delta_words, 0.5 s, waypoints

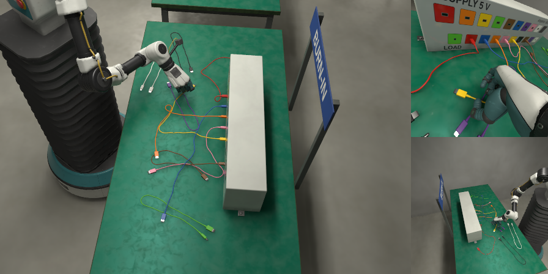R -46 1310 1194, 21 96 19, 67 0 -74, 15, tips 17 26 106, 17 69 108, 6 44 74, -10 40 66, -21 39 59. Base. Camera 1344, 3 82 57, 100 -3 0

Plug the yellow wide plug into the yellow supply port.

R right 22 down 43 away 22 ccw 4 close 1t500500500i500500500m500500500r500500500l500500500 B500500500
